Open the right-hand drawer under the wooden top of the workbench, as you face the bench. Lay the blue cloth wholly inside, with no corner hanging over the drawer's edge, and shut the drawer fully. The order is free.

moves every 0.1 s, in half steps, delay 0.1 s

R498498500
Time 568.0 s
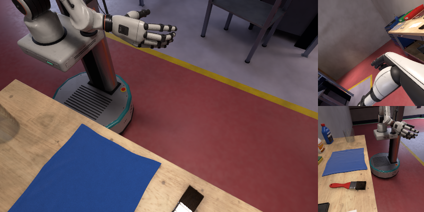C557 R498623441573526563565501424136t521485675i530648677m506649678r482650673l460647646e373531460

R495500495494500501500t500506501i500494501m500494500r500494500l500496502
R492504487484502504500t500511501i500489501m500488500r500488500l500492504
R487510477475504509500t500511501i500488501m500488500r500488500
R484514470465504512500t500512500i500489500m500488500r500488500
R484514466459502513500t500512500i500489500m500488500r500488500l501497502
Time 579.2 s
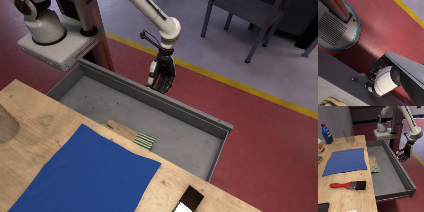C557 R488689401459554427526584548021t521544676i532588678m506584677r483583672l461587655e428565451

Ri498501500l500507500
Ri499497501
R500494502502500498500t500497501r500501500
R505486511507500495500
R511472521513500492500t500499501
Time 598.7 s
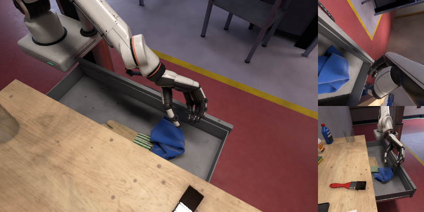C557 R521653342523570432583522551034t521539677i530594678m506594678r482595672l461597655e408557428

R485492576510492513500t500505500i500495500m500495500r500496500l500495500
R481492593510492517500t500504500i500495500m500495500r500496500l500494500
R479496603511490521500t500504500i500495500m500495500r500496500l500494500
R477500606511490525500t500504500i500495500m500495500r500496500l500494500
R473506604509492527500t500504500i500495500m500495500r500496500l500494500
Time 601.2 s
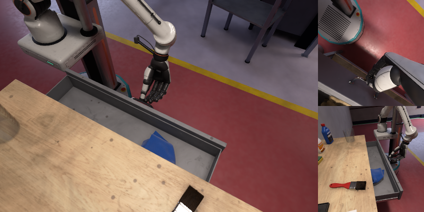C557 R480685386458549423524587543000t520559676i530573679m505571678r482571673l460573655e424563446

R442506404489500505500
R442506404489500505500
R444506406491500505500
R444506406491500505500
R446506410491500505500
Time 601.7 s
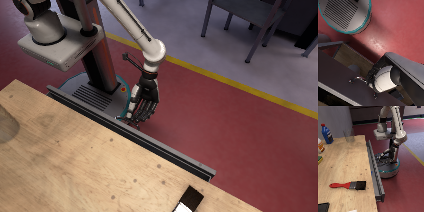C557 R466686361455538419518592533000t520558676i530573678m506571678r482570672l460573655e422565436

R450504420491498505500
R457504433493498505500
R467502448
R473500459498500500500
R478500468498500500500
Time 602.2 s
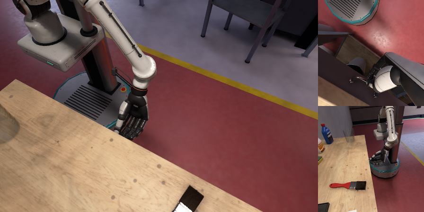C557 R455686342454530416514595527000t520558676i530573678m506571678r482570672l460573655e419568428

R485500478i500497498m500501499r500504500l500504500
R493500489i500495498m500498499r500499500l501500500
Rr500499500
Rt501506499
R495500491500500500500t502507498i499494498
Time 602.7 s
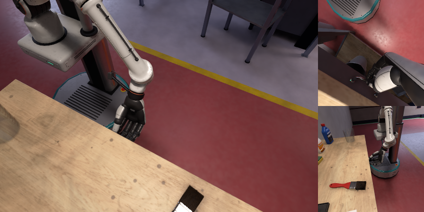C557 R453686338454529416514596526000t521559675i530574678m506572678r482571673l461574655e418568426

Rt502508498i499493498
R495500493i499494498m500497499r500501501l499500500
R503500508502500498500t500488503i500513503m499515504r498516505l495515503
R513496525504500498500t500455505i501548504m499544505r498548507l493547502
R524488545507500495500t498439503i503564501m500569501r498567501l498565493
R532480561511500493500t501440496i499550497m501552497r501560494l504551489
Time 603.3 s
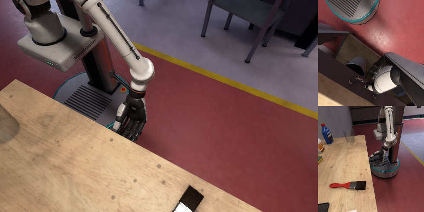C557 R455686341454531417515595527050t521532681i531605683m505602683r480603680l454606659e418568427

R532470561517500490500t501464494i498531494m501527496r502534493l505522492
R529460553523502489500t502475494i498514496m500513497l503510494
R526454547527502487500t500493498
R524452543526502485500
R519456536524500485500l500502499
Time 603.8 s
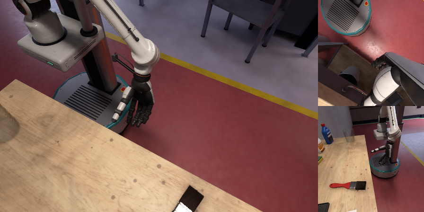C557 R463678357459551424524586545136t521483675i530649677m506648678r482650673l460646646e415559434

R513468525519500488500
R506482513
R500494504504502500500
Rl500499501
hold
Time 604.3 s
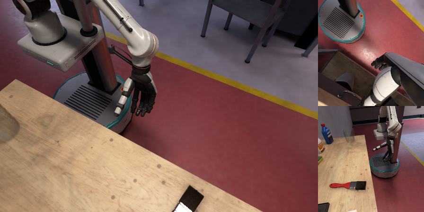C557 R466673362462562431529579554136t521484675i530649677m505649678r482650673l460647646e410554435

Rl501500500
hold
Rl500501500
hold
hold
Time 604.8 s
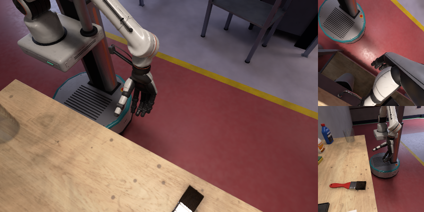C557 R466673362462562431529579554136t521484675i530649677m505649678r482650673l461646646e411555435

R496498499
hold
R498500500
hold
hold
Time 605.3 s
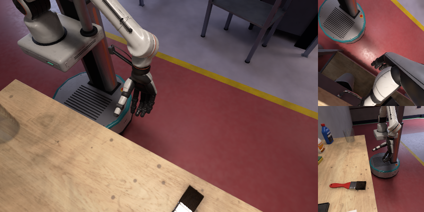C557 R466673362462562431529579554136t521484675i530649677m505649678r482650673l460647646e410555435

hold
hold
hold
hold
hold
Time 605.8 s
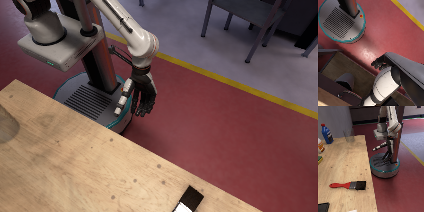C557 R466673362462561431529579554136t521484675i530649677m505649678r482650673l460647646e411555435

hold
hold
hold
hold
hold
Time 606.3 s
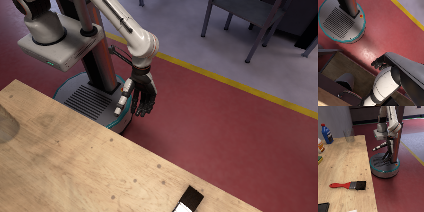C557 R466673362462561431529579554136t521484675i530649677m505649678r482650673l460647646e411555435

done
